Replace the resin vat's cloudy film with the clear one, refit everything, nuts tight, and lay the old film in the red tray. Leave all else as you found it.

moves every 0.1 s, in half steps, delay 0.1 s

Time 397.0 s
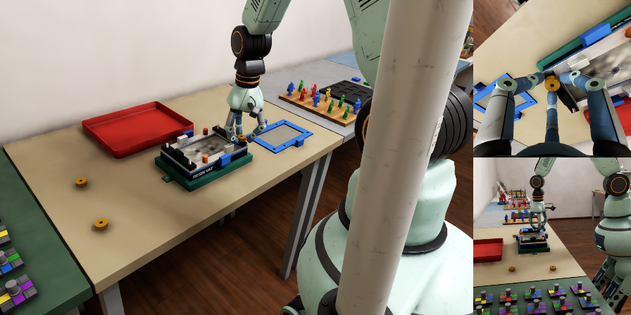C534 R515611438500600499414501550030t500477646i520511646m480512646e538476396

R500500500500618500500
R500500500500620500500
R500500500500620500500
R500500500500616500500
R500500500500618500500
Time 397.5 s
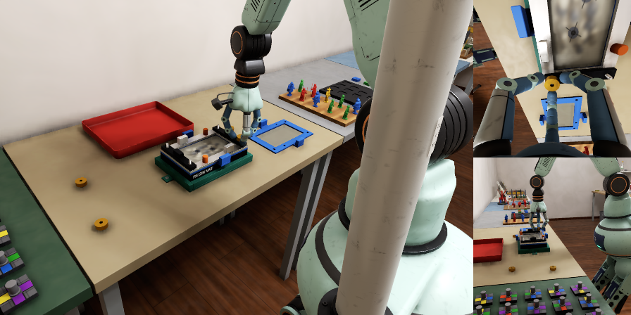C534 R515611438501600499498501600030t500477646i520511646m480512646e538476396

R500500500500618500500
R500500500500620500500
R500500500500616500500
R500500500500616500500
R500500500500616500500
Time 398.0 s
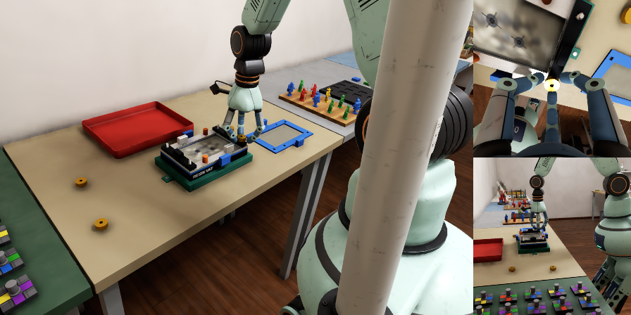C534 R515611438501600499589500546031t500477646i520511646m480512646e538476396

R500500500500618500500
R500500500501620499500
R500500500501618499500
R499500499500610500500
R500500500500568500500
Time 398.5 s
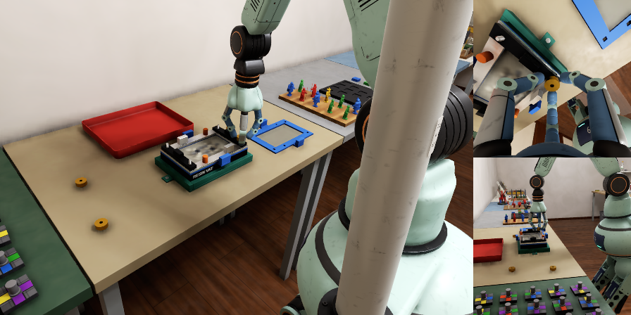C534 R515611438501600499580499440031t500477646i520511646m480512646e538476396

R500500500500524500500
hold
hold
R500500500500498500500t500504500i496498500m504498500
R501500501500496500500
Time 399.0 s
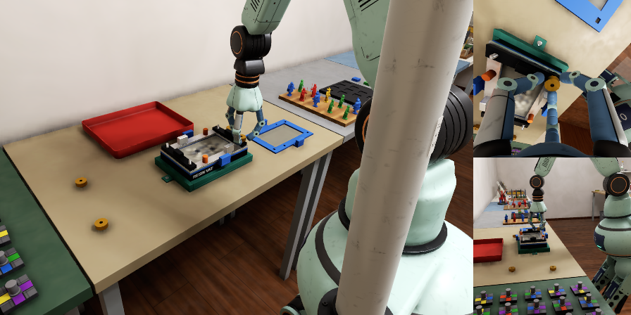C534 R514611438501600499567499425030t500477646i520511646m480512646e538476396

R501500501500496500500t500504500i496498500m504498500
R500500500500496500500t500504500i496498500m504497500
Rt500502500i496498500m499500500
R500500500500490500500t500502499i496498498m504497498
R500502500500448500500t500506497i492495495m509495495
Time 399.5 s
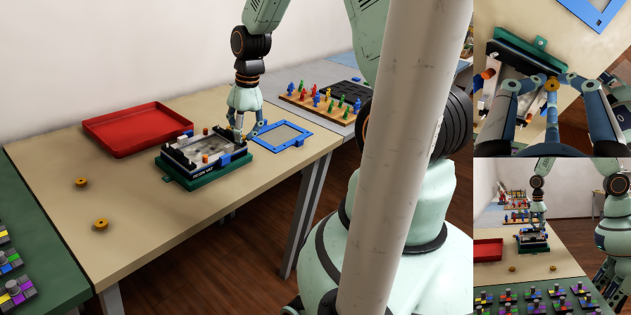C534 R515611438501600499570499428023t500481647i516509647m482510647e538476396

R500502500500404500500t500507497i491494495m511494495
R500500500500388500500t500507497m511495495
R500500500500384500500t500508497i491493495m512495495
R500500500500382500500t500509496i489492494m513494494
R500498500500384500500t500510495i489492493
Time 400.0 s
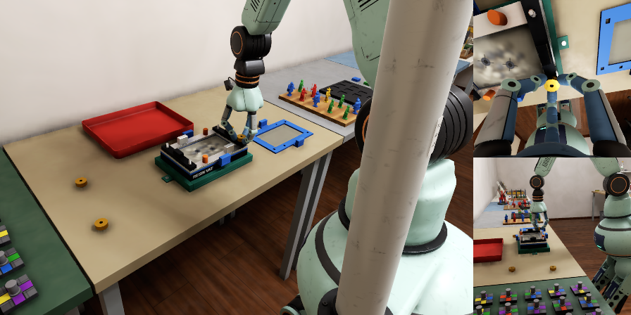C534 R515611438501600499599499513020t500482646i515509646m484509646e538476396

R500498500500382500500
R500500500500384500500
R500500500500382500500i489492494
R500498500500382500500
R500498500500382500500
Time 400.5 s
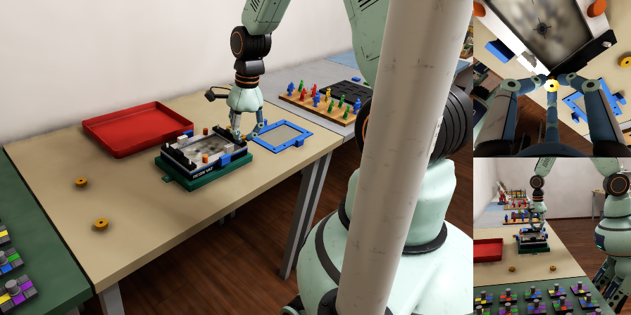C534 R514611438501600500522500598020t500482646i515509646m484509646e538476396

R500498500500382500500
R500498500499382499500
R500500500499382499500
R501498501500384500500
R501498501500382500500
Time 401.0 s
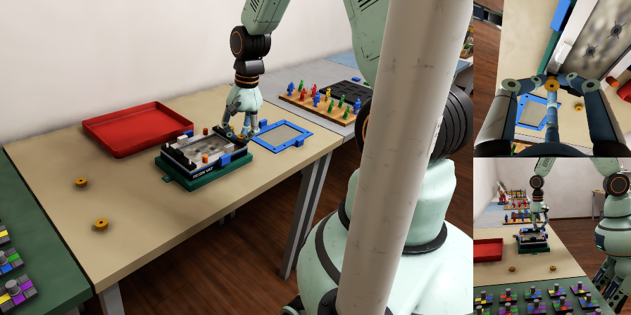C534 R514611438501600499429501571020t500482646i515509646m484509646e538476396

R500500500500382500500i488491493
R500498500500382500500
R501498501500382500500
R500498500500382500500
R500498500500384500500
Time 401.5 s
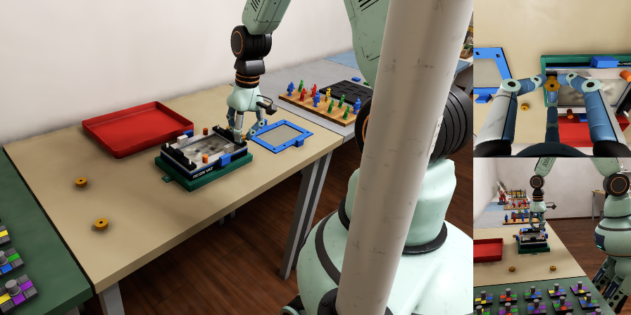C534 R515611438500600499405500468020t500482646i515509646m485510646e538476396

R501498501500382500500
R499498501500382500500
R499498501501382499500
R500498500501384499500
R500498500500390500500
